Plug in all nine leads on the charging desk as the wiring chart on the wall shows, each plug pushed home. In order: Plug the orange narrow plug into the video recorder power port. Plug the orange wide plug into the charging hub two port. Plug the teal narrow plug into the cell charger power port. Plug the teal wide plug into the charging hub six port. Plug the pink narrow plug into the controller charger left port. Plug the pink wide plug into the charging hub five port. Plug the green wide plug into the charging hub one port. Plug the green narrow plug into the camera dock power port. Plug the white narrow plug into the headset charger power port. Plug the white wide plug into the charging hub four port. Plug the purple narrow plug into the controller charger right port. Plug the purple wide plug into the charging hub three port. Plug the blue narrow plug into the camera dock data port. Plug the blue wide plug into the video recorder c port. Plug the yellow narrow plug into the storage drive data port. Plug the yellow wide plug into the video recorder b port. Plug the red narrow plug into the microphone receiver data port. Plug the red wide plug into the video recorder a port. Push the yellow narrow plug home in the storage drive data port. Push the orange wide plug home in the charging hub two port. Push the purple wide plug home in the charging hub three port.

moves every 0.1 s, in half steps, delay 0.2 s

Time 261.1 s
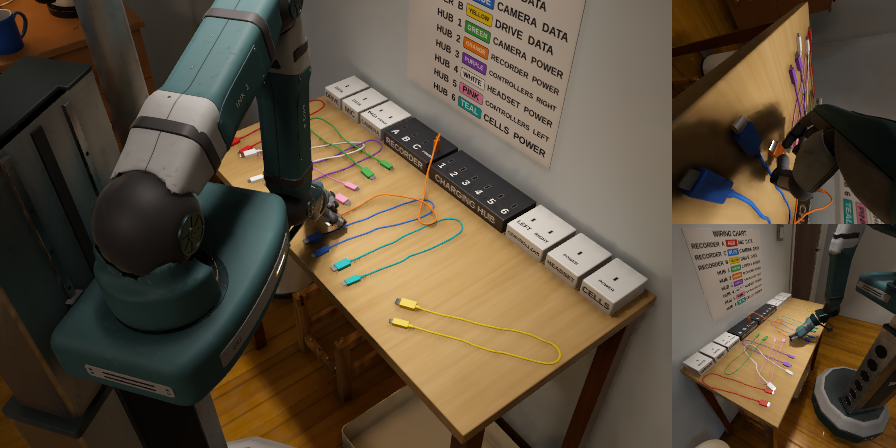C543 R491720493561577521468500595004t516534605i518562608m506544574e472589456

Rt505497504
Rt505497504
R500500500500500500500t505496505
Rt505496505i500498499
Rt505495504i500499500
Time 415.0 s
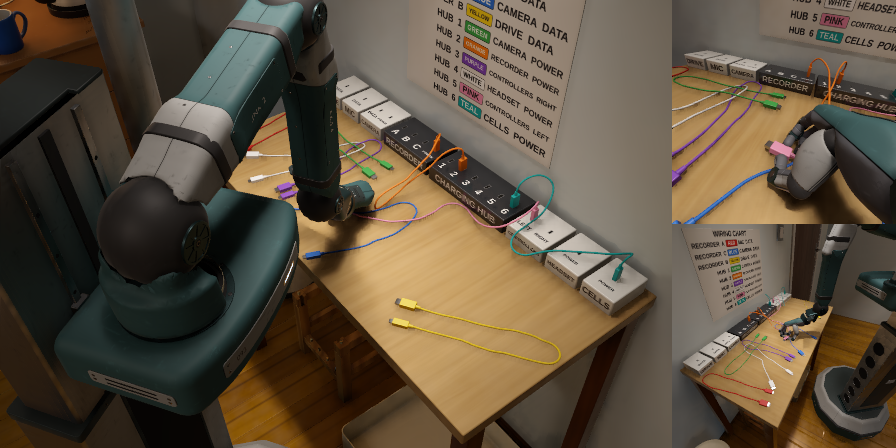C543 R493723502474584547587500549005t518533605i518561606m506544569e479593452

R497504500503500500500t500505499m500500497
R497504500510508505500
R500504500521516511500m500500497
R500506500526520514500
R499506499529518514500
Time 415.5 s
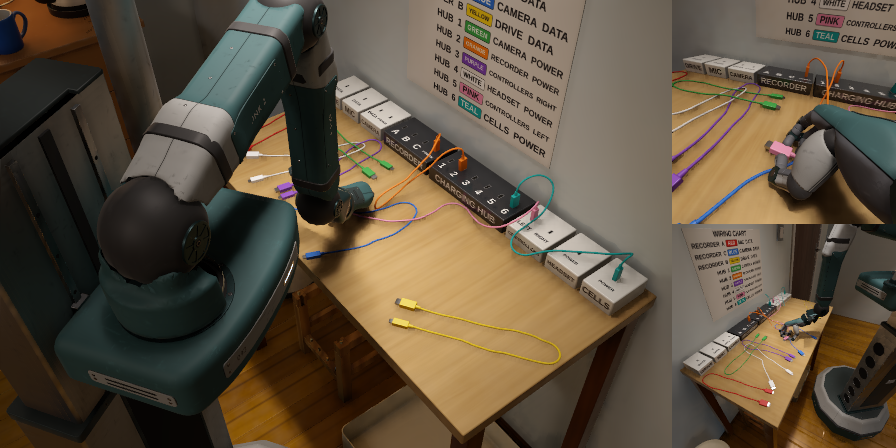C543 R493723503474580554590500544004t518533605i519561606m506544564e479595453

R499506499531516513500
R500506500529514511500
R501504499520508506500
hold
R500506500
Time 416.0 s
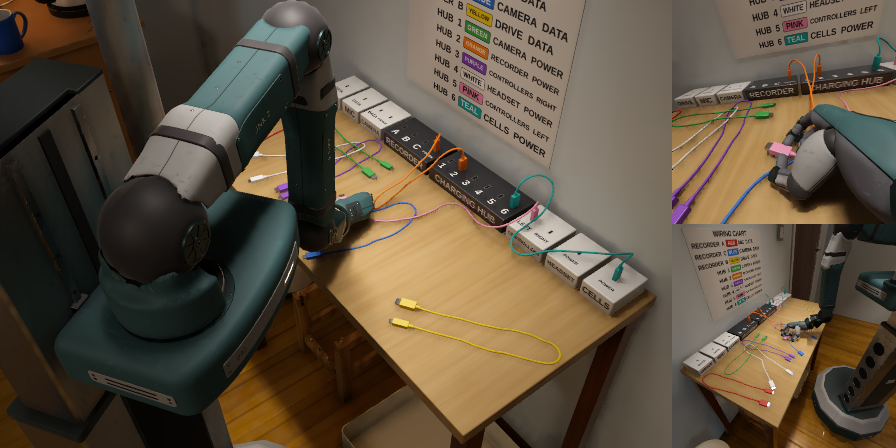C543 R493722503475562574595500532004t518534605i519562607m506544563e480604454

hold
hold
hold
R499506499
R499504499t501507497i501493497m500501500
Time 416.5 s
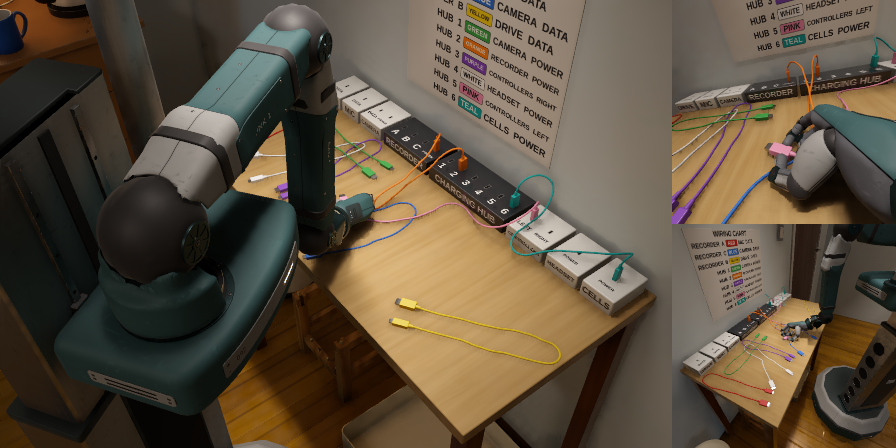C543 R493722503475562575595499532004t518533605i519561607m506544562e480604454

R499498499t501508497i501492497
R500490500500500500500
R500482500495494491500
R497474500488486481500t500506498i501495498
R497470503483482475500t500504499i500497499
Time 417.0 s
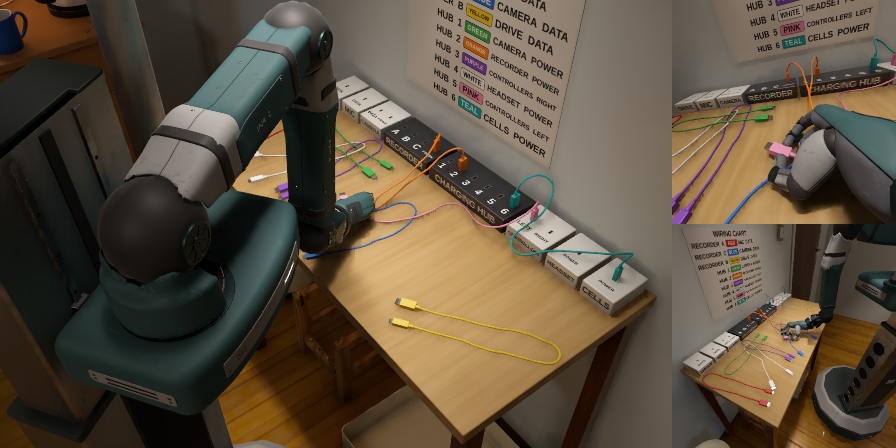C543 R493720503476564573594498533004t518533606i518561607m506545562e480602454

R499470501481480474500
R500472500483482475500
R500474500481482477500
R503476500481482477500
R508478500483480475500
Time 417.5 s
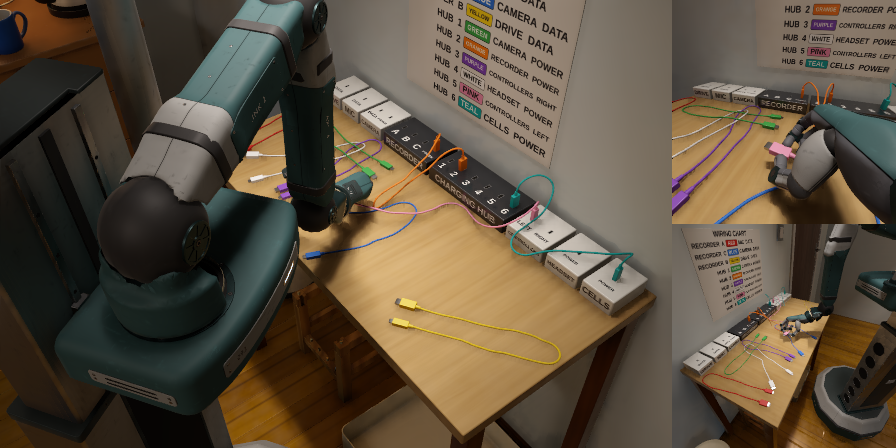C543 R494713503481580557585484550005t518533606i518561607m506545562e479590451

R513480499483480475500
R514482498481482477500
R516482496481482477500
R517484498481480477500
R520486498481480477500
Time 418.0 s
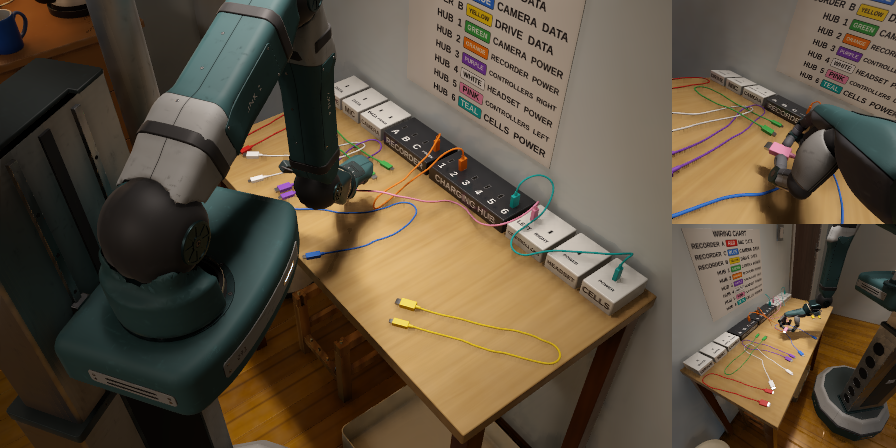C543 R497709502492591541570476567005t518533606i518561607m506545562e479581448

R521486497481480477500
R523488495481480477500
R524490497481480477500
R526490495481480477500
R526490495483480478500
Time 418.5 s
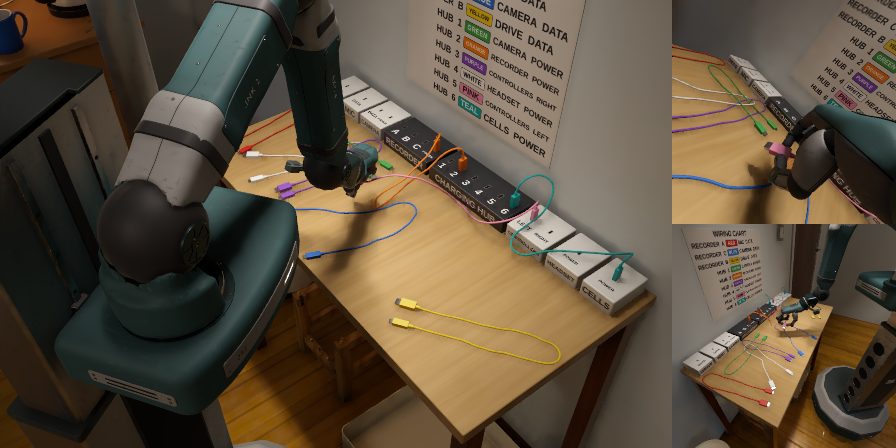C543 R504706500508597524550476583005t518533606i518561607m506545562e479576444

R526490495481480479500
R527490497480480478500
R528490496480478478500
R527490494481478479500
R526490495481478479500
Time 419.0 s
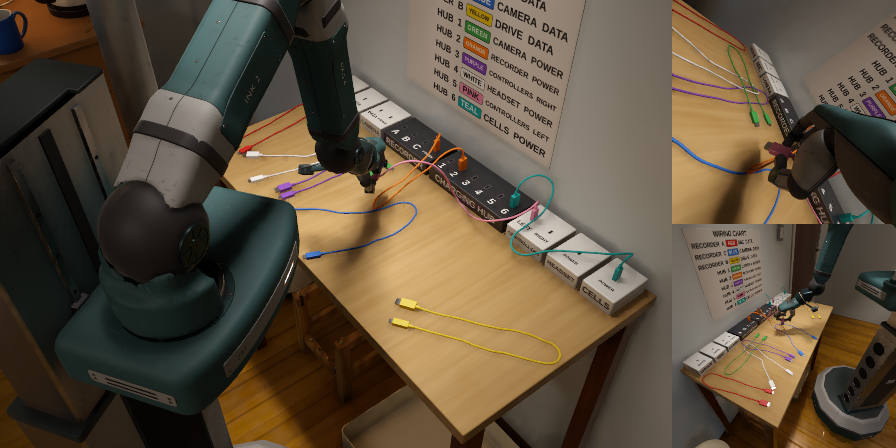C543 R511703499525596510528483594005t518533606i518561607m506545562e480573441

R526490495481478479500
R526492495480478481500
R526492495481480482500
R516494496489486488500
R506498497
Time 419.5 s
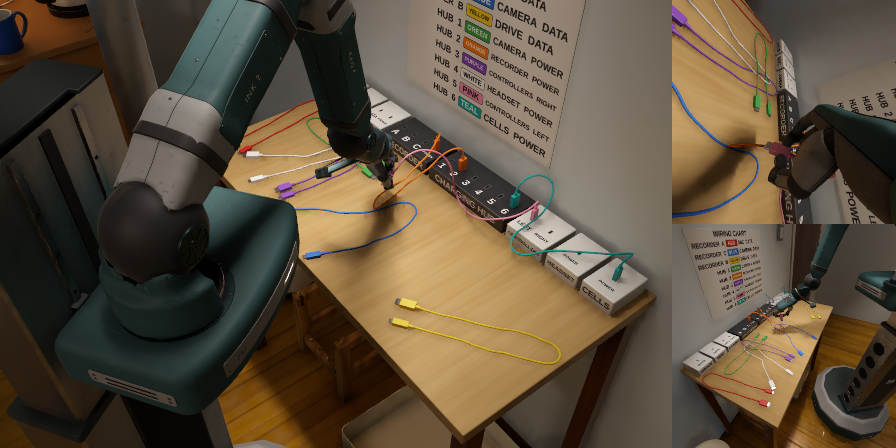C543 R519701497541591500506497600005t518533606i518561607m506545562e481571439

hold
hold
R501500499
B500500494
B500500481
B500500466
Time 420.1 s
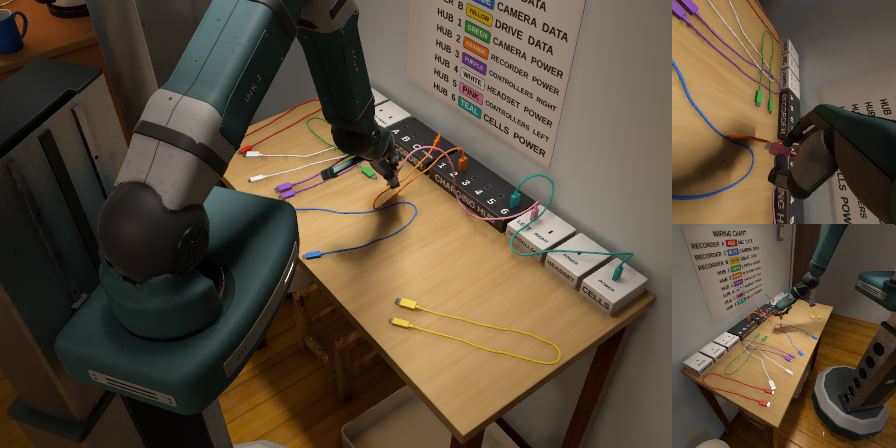C543 R520700497543590499505499600005t518533606i518561607m506545562e482570439

R501500499 B500500454
R501500499 B500500443
B500500434
R500500497 B500500428
B500500425
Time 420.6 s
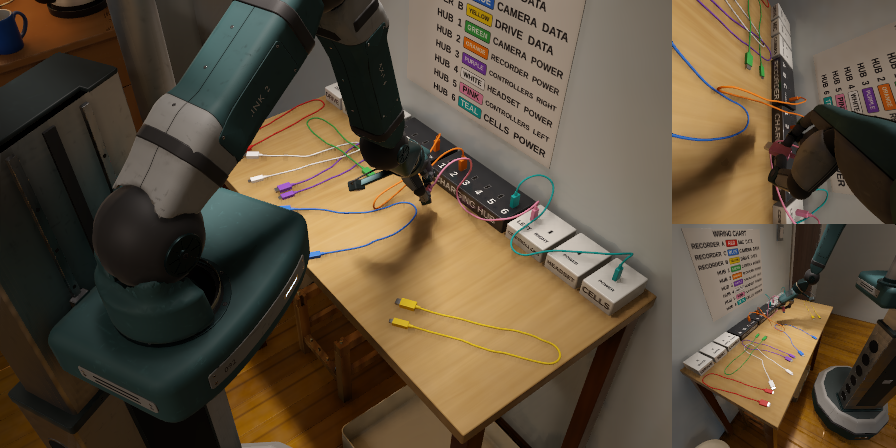C543 R539701479542590492523499597005t518533606i518561607m506545562e491570429

R501498498 B500500424
B500500426
B500500430
R498500499500500500500 B500500438
B500500447
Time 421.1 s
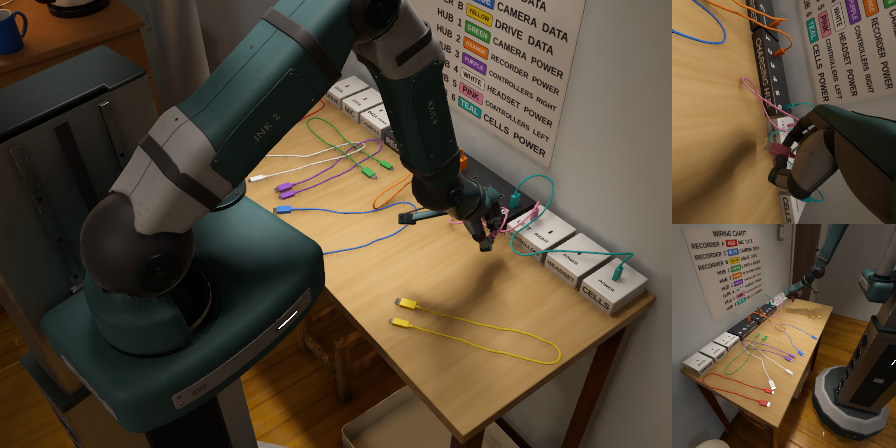C543 R561700445538590480548499588005t518533606i518561607m506545562e501570410

B500500459
R499500502 B500500471
B500500485
R500498502 B498500496
B491500501
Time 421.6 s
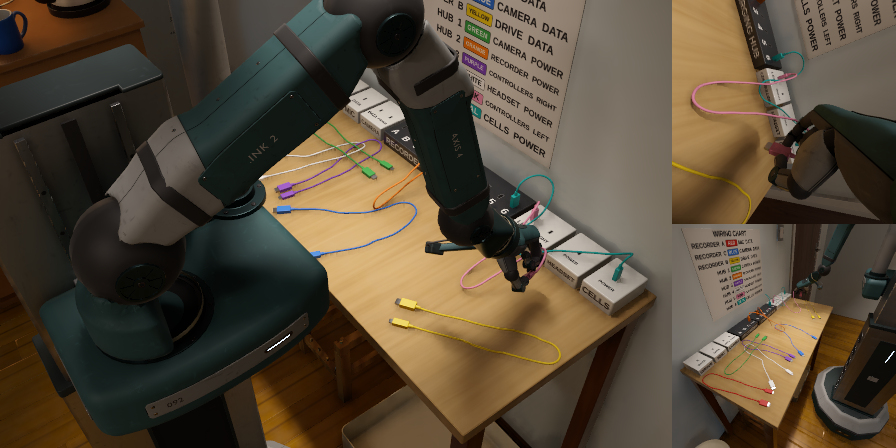C543 R568701427535590476560499580005t518533606i518561607m506545562e504570400

B482500501
R498500501 B473500501
B465500501
B457500501
B450500500
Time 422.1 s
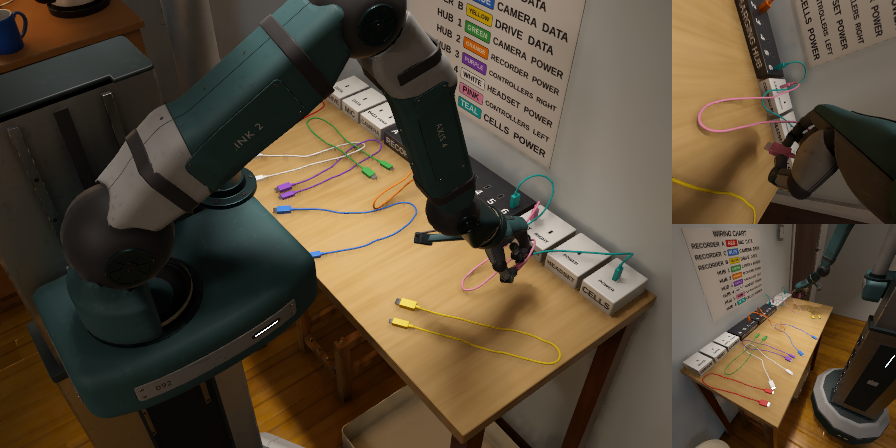C543 R562701436535590476560499580005t518533606i518561607m506545562e498570409

B444500500
B439500500
B435500500
B432500500
B429500501
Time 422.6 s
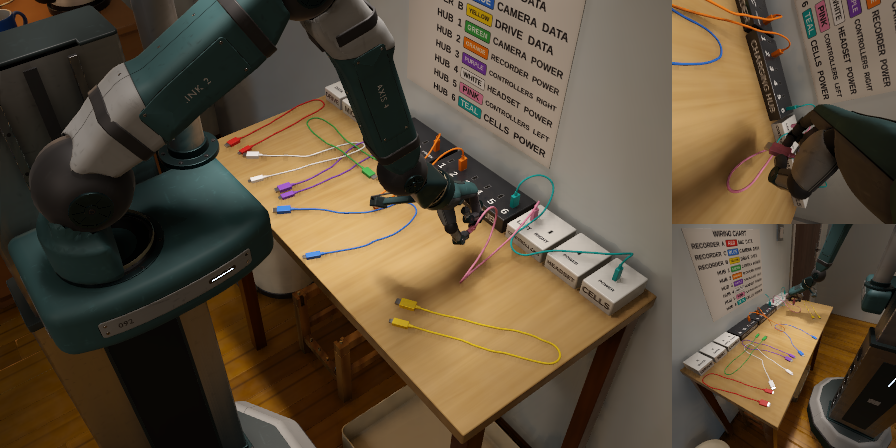C543 R545700461535590476560499580005t518533606i518561607m506545562e481570434

B429500501
B429500500
B431500500
B433500500
B437500501
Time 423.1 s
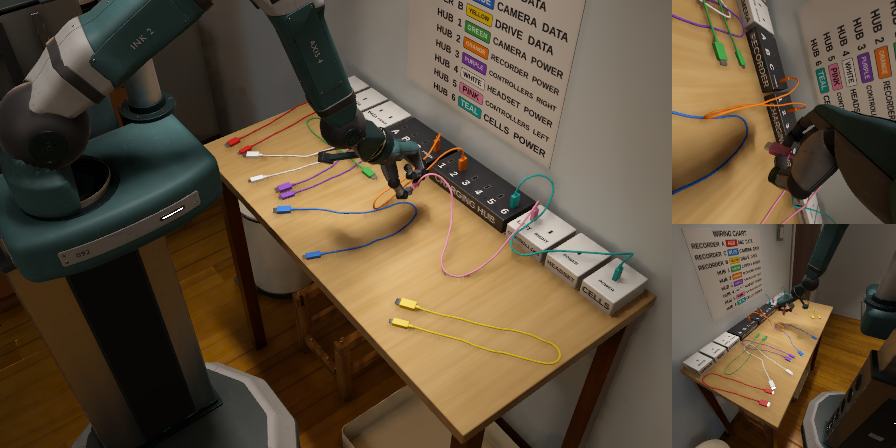C543 R523700492535590476560499580005t518533606i518561607m506545562e459570465

B442500501
B448500500
B454500500
B462500500
B471500500
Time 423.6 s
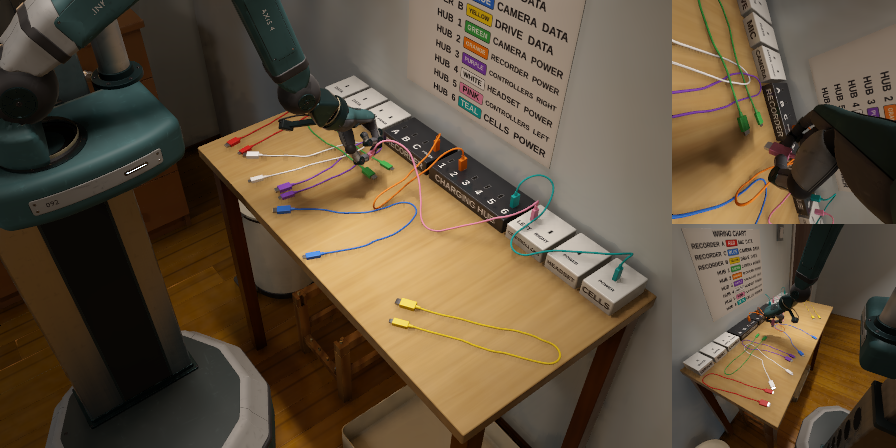C543 R506700517535590476559499580005t518533606i518561607m506545562e442570490

B479500500
B488500500
hold
hold
hold
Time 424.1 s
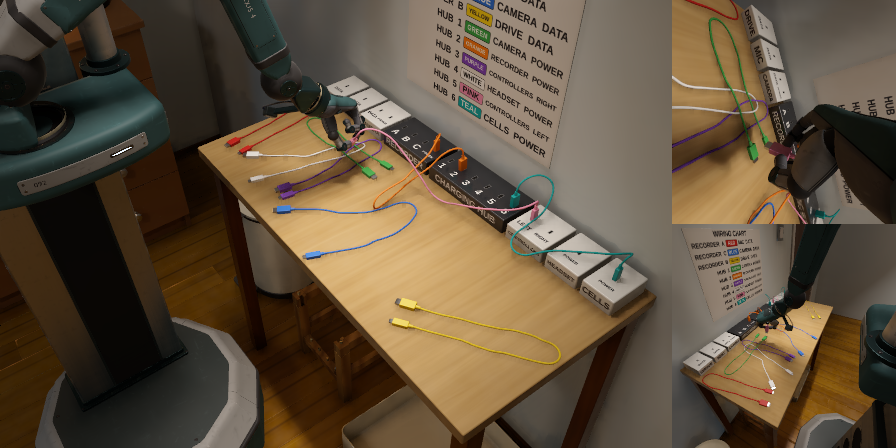C543 R500700525535590476559499580005t518533606i518561607m506545562e436570498

hold
R500500502500500500500
R500500500
hold
hold
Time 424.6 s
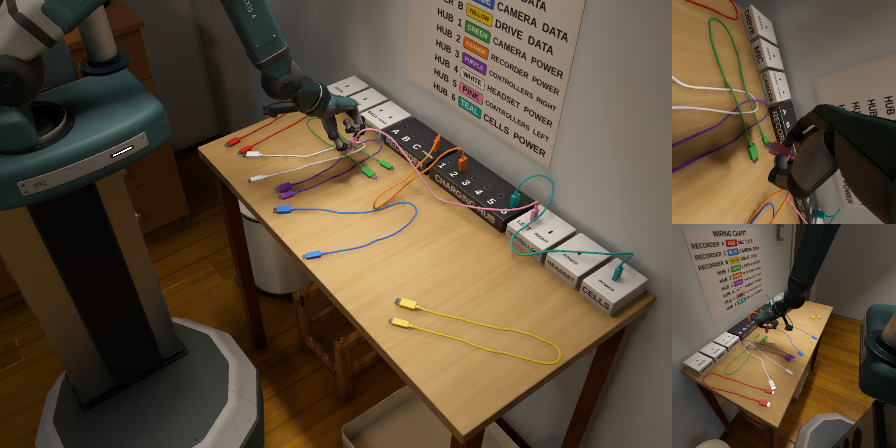C543 R500701525535590476559499580005t518533606i518561607m506545562e436570498

R529496466500508500500
R559492432500516500500
R573490417500520500500
R574488415500520500500t501505498i501495499
R574488415500520500500t501506497i501494498
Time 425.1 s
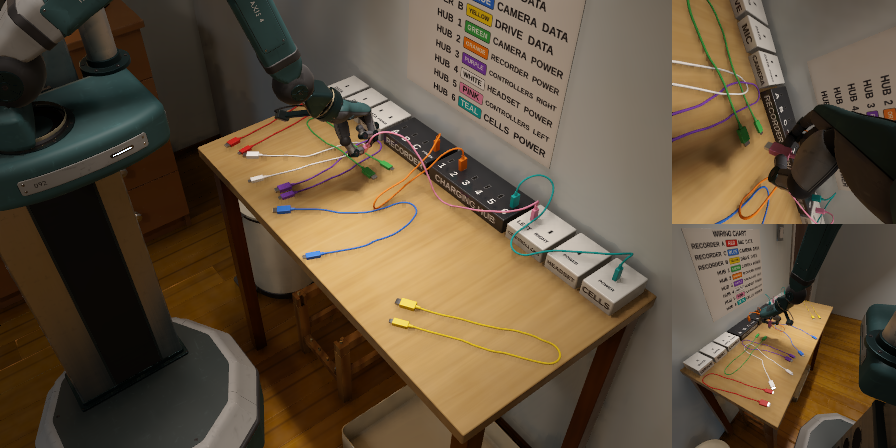C543 R510699514532591472567499574005t518533606i518561607m506545562e439571492

R574488415500518500500t500507497
R576488415498516500500t500508496i501493496
R577488420498516500500t501509496i502492496
R588488435500514500500
R597490455500510500500
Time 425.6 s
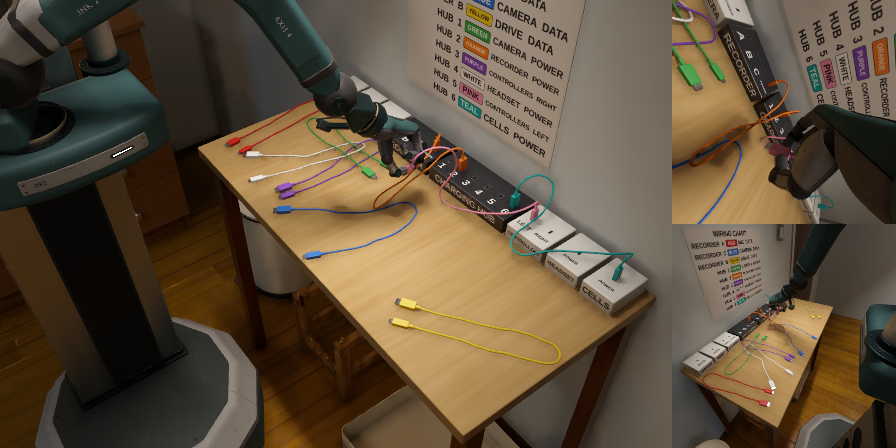C543 R530696492527591467578499562004t517533606i518561607m506545562e445576480

R606490480
R607490499
R609494510
R605504515
R584532518500498500500
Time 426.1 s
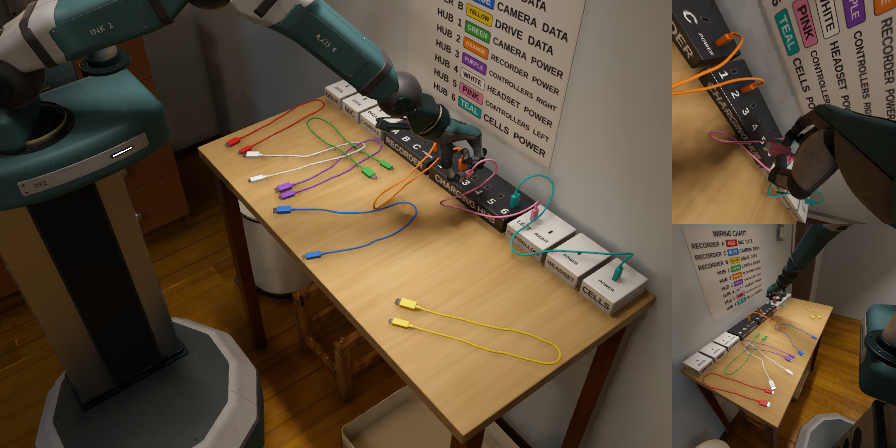C543 R558694487524591466581500558004t518533606i519561607m506545562e453593477

R557556518
R523556514
R498542508
R491522504t501508496i500493496
R495510503t501505498i500496498
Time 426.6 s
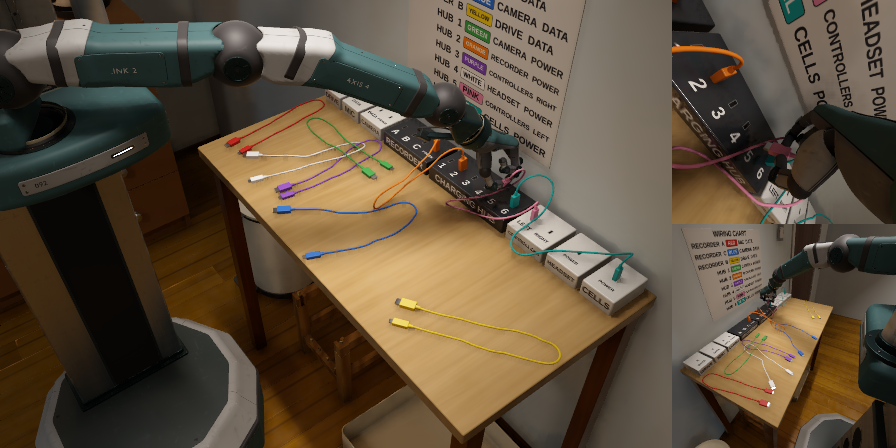C543 R570705490524591466581501559004t518533606i519561607m506545562e455621479

R500502502500500498500t501504498
hold
hold
R511508498500500492500
R520514494501500488500i500497499m500500501
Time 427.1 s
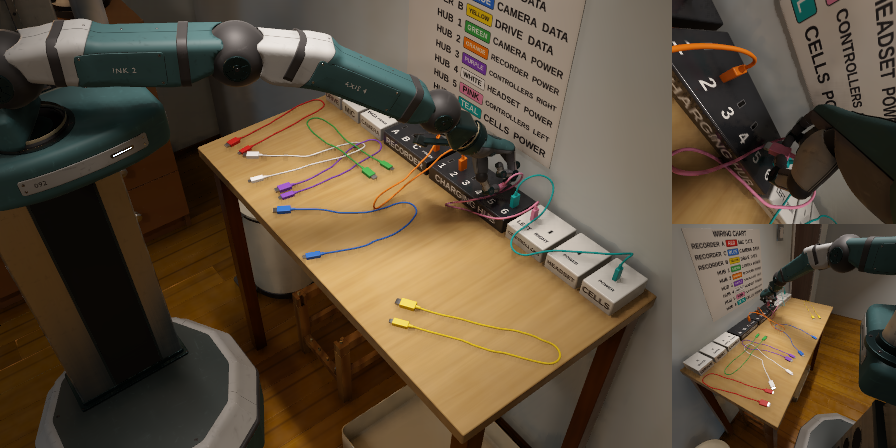C543 R570706491525591466581500559005t518533606i518561607m506545562e456620479

R515516495502502490500
R504510499t500503499
R498508501m500500501
R497508503
R497508503m500500501
